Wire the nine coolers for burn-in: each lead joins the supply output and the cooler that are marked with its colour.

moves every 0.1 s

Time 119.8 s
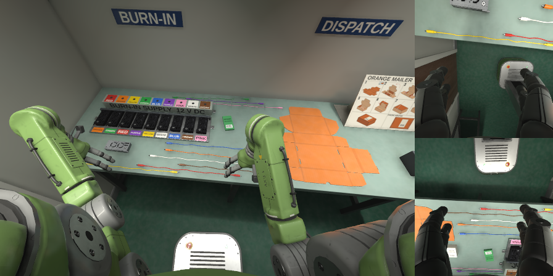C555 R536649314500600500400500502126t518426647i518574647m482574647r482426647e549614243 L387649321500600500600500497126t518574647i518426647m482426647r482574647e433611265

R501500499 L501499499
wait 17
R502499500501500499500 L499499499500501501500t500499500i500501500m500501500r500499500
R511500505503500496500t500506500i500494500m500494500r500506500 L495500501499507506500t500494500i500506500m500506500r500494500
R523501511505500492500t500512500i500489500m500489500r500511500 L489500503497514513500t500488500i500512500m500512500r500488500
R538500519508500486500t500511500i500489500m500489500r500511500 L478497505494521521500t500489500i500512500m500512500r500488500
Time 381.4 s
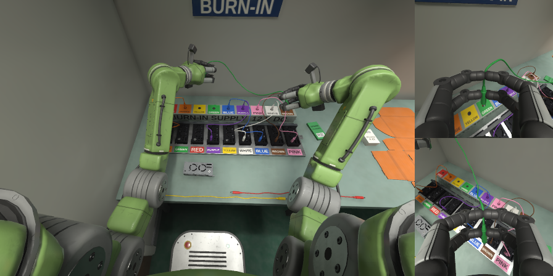C555 R569608366461570560583500555000t518494630i518506630m482510629r482490629e568614277 L501600402550534579585500447000t519507630i518495630m482490629r482510629e457616286

R481528490498497498500 L524540526515499491500
R480527491498497498500 L516549519514499492500
R480528491497497498500e489517491 L508556509512499493500e501517495
R480528491497497499500 L502558502510500493500
R481528491497497499500 L499560498509500494500
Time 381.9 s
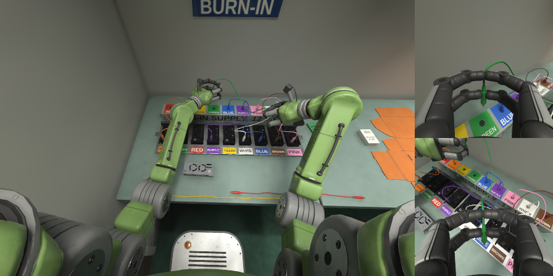C555 R558625361460574554580500560000t518494630i518506630m482510629r482490629e561623271 L508628410553510584585500447000t519507630i518495630m482490629r482510629e458628282

R482526491497497498500 L498557499508499495500t500482486
R485520493498498498500 L501544503505499497500
R489515494498499499500 L504530507503499499500
R493509496 L504518506
R496505497499499500500 L502510503
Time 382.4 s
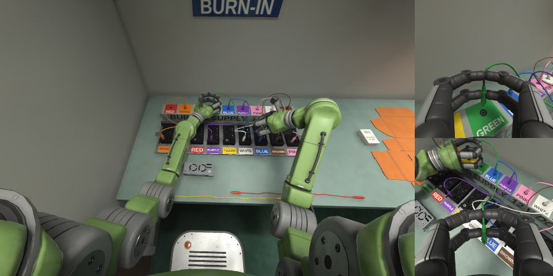C555 R552633359460576551579500562000t518494630i518506630m482510629r482490629e557628265 L509646412552502585585500448000t519507630i518495630m482490629r482510629e459636284

R498502498 L501504501
hold
L500499499
hold
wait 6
Re499496498 L501503499501500501500e501492503
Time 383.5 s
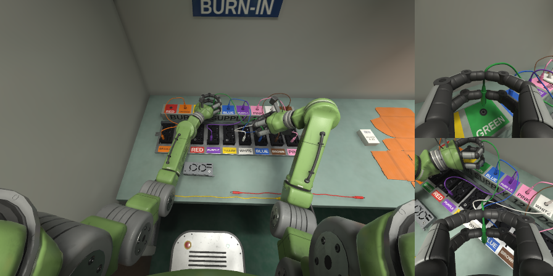C555 R552634359460577550578500562000t518494630i518506630m482510629r482490629e557628266 L510647413552502585585500448000t519507630i518495630m482490629r482510629e460636285

L501507499501500502500e501492504
R500499499 L500507499e501497503
R500499499501500500500 L500507499
L500504499
L499504499
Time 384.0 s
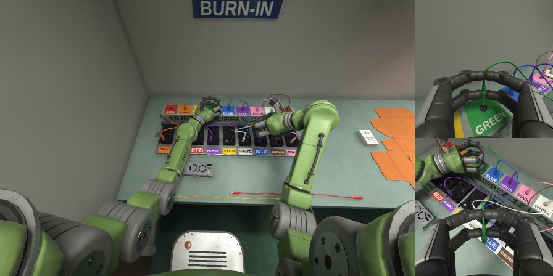C555 R552635359460576550578500562000t518494630i518506630m482510629r482490629e557628265 L510653413552502585585502448000t519507630i518495630m482490629r482510629e460635286

R499499499 L499507498
L499508498
L499509498
L499511498
L499510498
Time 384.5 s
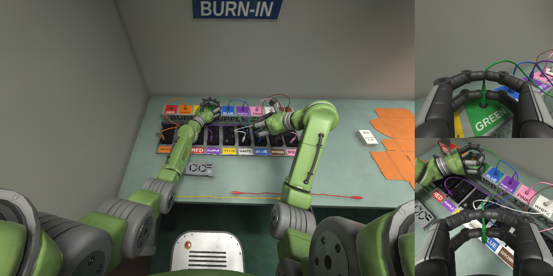C555 R552635359460576551578500562000t518494630i518506630m482510629r482490629e557628266 L510654414552501585585503448000t519507630i518495630m482490629r482510629e460635287

hold
Lt500481485
hold
hold
L498512496
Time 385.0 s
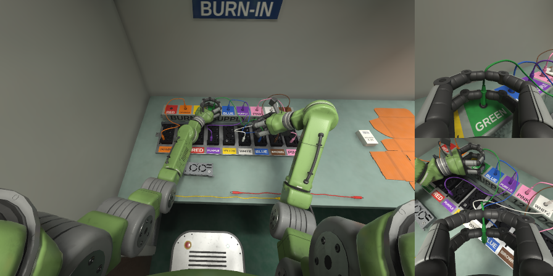C555 R552635359460576551578500562000t518494630i518506630m482510629r482490629e557628266 L510655414552501585585503448000t519507630i518495630m482490629r482510629e460635288

L498515496
L498517496
L498516496m500526481r500474481
L498519496
L498521496
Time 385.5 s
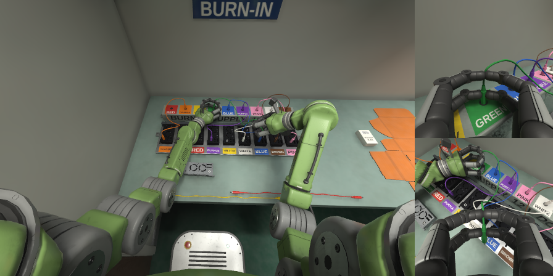C555 R552635360460576551578500562000t518494630i518506630m482510629r482490629e557628266 L510656414552501585585503448000t519507630i518495630m482490629r482510629e460635289

hold
L498521496
hold
hold
R490502503501499502500 L499510497
R479502504503498504500 L500501499i500527477
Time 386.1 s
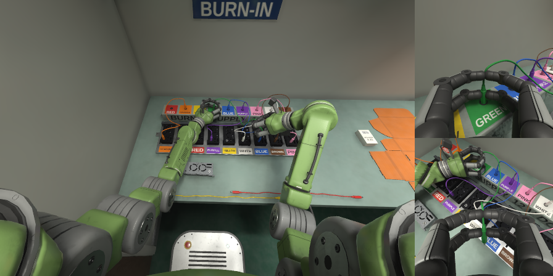C555 R550635360459575551578500563000t518494630i518506630m482510629r482490629e556629266 L510656414552501585585503448000t519507630i518495630m482490629r482510629e460635289

R466503504506497506500 L500499499t499488490i500519484m500519487r500481487
R456503502508496508500 L499498497t500501497i500502496m500505497r500496497
R452502501509495509500 L493490489t500510500i500489500m500493501r500507501
R452502501509495510500 L486479482499501500500t500511500i500486500m500491501r500509501
R455502500508495509500 L484463485498501501500t500510501i500486501m500491501r500509501
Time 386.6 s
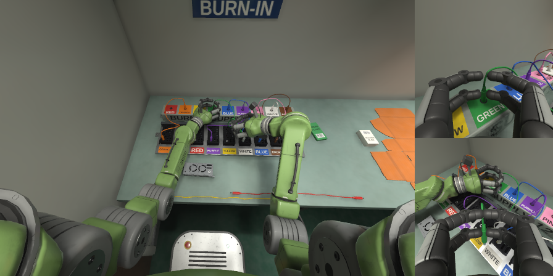C555 R527637360445561556573503569000t518494630i518506630m482510629r482490629e551634257 L507652409553504585585502447011t519515630i518488630m482486630r482514630e458637281

R459502499508496508500 L484456491496500501500t500504501i500493501m500495501r500505501e494495490
R458503500508496509500 L486449496493500502500i500498501m500499501r500501501e495492497
R455504502508495510500 L487446496491500504500t500499500
R453504503509495510500 L487443495490499505500t500499500i500501500m500501500r500499500
R452505502509495510500 L487441494489499506500
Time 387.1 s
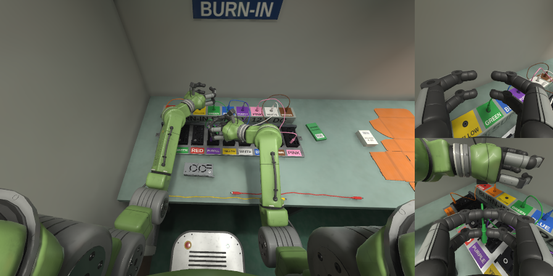C555 R503639362431543559566503575000t518494630i518506630m482510629r482490629e549638252 L500625406552518584585501447021t519518631i518481631m482482631r482518631e456632279

R451504501509495510500 L482443492488500506500
R452503501509495510500 L475449490488500507500
R452504502509495510500 L464462488488501507500
R452505502509495510500 L453479486489502507500
R456512502510495510500 L446491485489502507500
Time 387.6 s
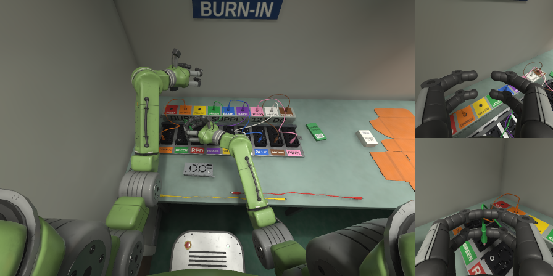C555 R476641363420520557558502581000t518494630i518506630m482510629r482490629e546641254 L483603401548541577585501447020t519518631i518482631m482482631r482518631e451619288

R465523501511496512500 L444496484489502506500
R477528502508498511500 L451497486491502505500
R486526504504500506500 L463498489493502504500
R492518505 L477499493495501503500
R495510503 L488499495497501502500
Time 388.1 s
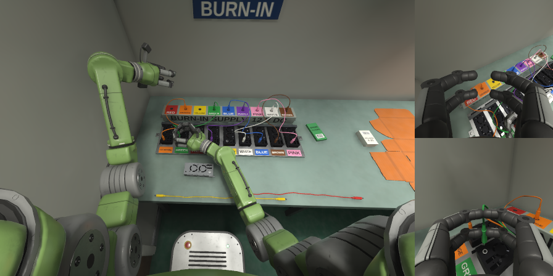C555 R464652365417502555555500583000t518494630i518506630m482510629r482490629e543644258 L460601394546555570584500445020t519518631i518482631m482482631r482518631e442612290

R498504501 L495500497
L498499498
hold
R501500499
L501500499
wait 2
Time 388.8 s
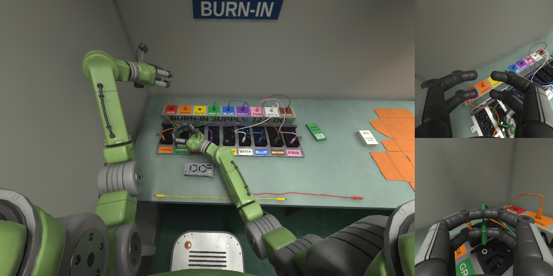C555 R463654366417502555555500583000t518494630i518506630m482510629r482490629e543644259 L458601394546557568583500444020t519518631i518482631m482482631r482518631e441612290

hold
hold
L502499499
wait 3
R501504498
R501509498499500501500
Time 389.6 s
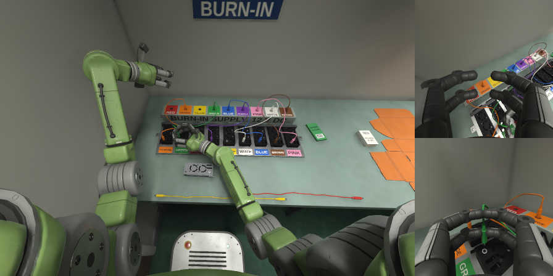C555 R463654366417502555555500583000t518494630i518506630m482510629r482490629e543644259 L458601394546557568583500444020t519518631i518482631m482482631r482518631e441612290

R501509499
R501506499
R501505499
R500505499
R500505499
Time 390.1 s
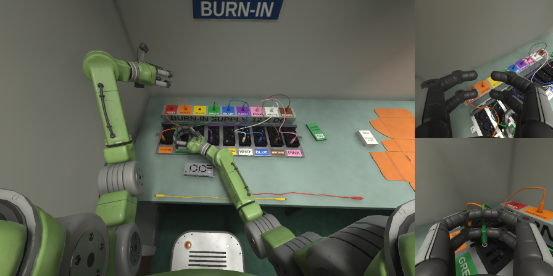C555 R463659366417502555555501583000t518494630i518506630m482510629r482490629e542644260 L458601394546557568583500444020t519518631i518482631m482482631r482518631e441612290

R501508498
R501509498
R501509498
hold
R501508498
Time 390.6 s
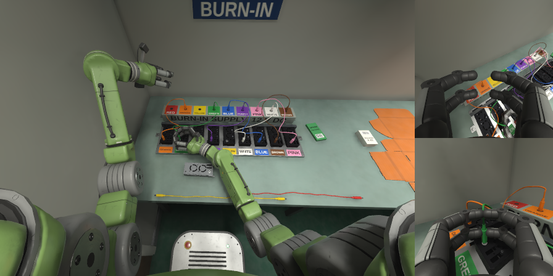C555 R463660366417501555555501583000t518494630i518506630m482510629r482490629e542644261 L458601394546557568583500444020t519518631i518482631m482482631r482518631e441612291

hold
hold
R501510497
R502512497
R502514496
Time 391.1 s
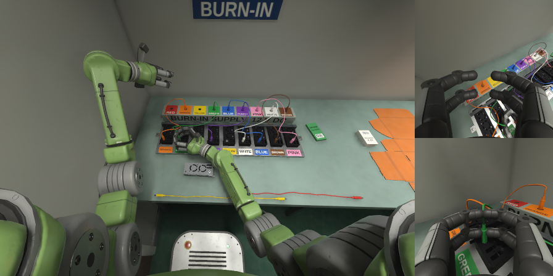C555 R463661366417502555555501583000t518494630i518506630m482510629r482490629e542644261 L458601394546557568583500444020t519518631i518482631m482482631r482518631e441612291

R501513497
R501515496r500526480
R502517496
hold
hold
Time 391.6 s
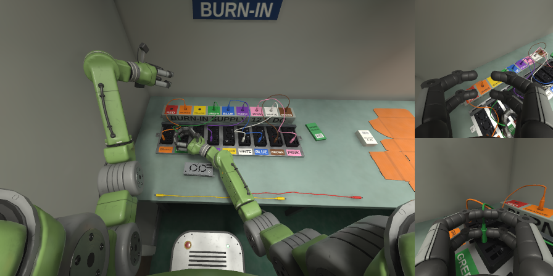C555 R463661367417500555555500583000t518494630i518506630m482510629r482490629e542644262 L458601394546557568583500444020t519518631i518482631m482482631r482518631e441612291

R501508498 L500502496498502503500
R501500500m500474481r500526481 L500505491497505505500
R501499500t500512490i500481485m500481487r500519487 L500507485496508507500
R503497499t500499497i500498496m500496497r500505497 L500508479495510510500
R510489493499499497500t500489500i500511500m500507501r500494501 L501508475495511511500
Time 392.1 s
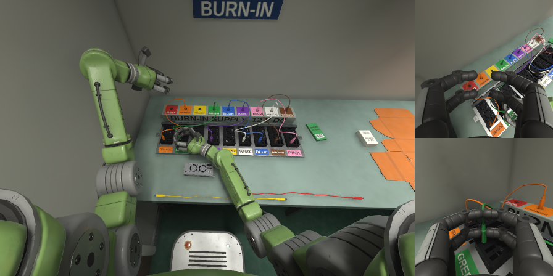C555 R464661366417503555555501583000t518493630i518506630m482510629r482489630e543644260 L458605387546566560576505436020t519518631i518482631m482482631r482518631e441610289

R517477488497498494500t500488500i500513500m500509501r500492501 L502509474494512511500
R517465488493495487500t500489502i500513502m500510501r500491501 L502510474494512511500
R515465492490493479500t500496501i500506501m500505501r500495501 L502509475494511511500
R528475494490494476500 L501511476494511511500
R545488491491494476500t500501500m500499500e504492513 L500512477493512511500
